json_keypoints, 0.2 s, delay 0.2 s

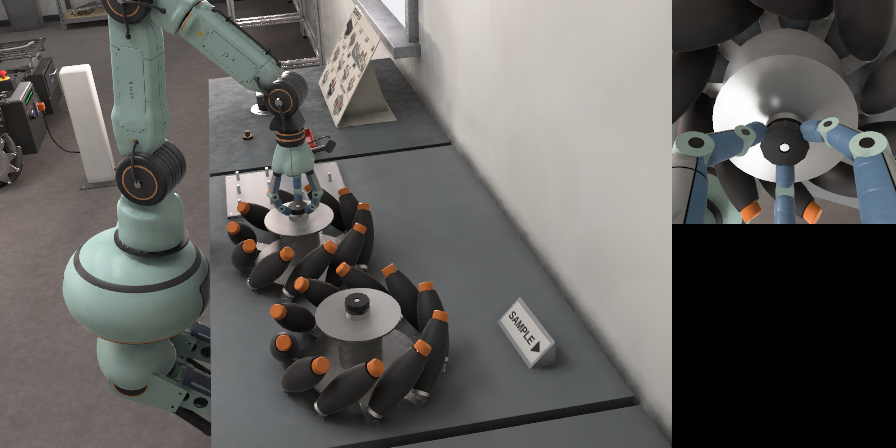R 269 -84 140, -1 0 -100, -8 -100 0, 35, tips 0 -26 146, 23 12 146, -21 13 146. Base. Camera 290 -1462 895, 4 86 -51, 99 -8 -7
{"arm": {"points": [270.4, -84.3, 260.5, 271.3, -56.6, 140.6, 266.8, -111.1, 140.4], "thumb": [0.0, -25.7, 145.9], "index": [22.7, 11.5, 145.7], "middle": [-20.9, 13.3, 145.6]}, "base": [0.0, 0.0, 0.000]}

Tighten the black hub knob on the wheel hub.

{"arm": {"points": [271.6, -83.8, 260.8, 285.9, -72.6, 140.6, 253.7, -95.1, 141.1], "thumb": [0.0, -15.7, 141.8], "index": [8.2, 9.0, 140.1], "middle": [-11.4, 2.3, 139.9]}, "base": [0.1, -0.1, 0.000]}
